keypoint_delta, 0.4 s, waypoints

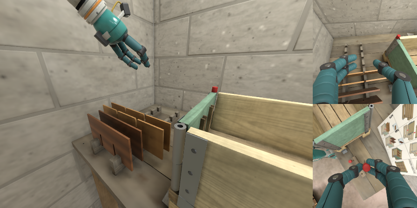R 567 8 -86, -13 94 31, 92 0 40, 7, tips 0 -12 145, 12 11 147, -12 13 147. L -53 -5 371, 54 68 51, 68 1 -73, 38, tips 0 28 145, 12 -27 146, -12 -27 146. Base. Head 31 21. Camera 1077, 0 35 94, 100 0 0

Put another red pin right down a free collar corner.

R411402602508503495494503493t500515493i500488495m500488495 L500500500497500503503500497t500500500i500500500m500500500 B500500500
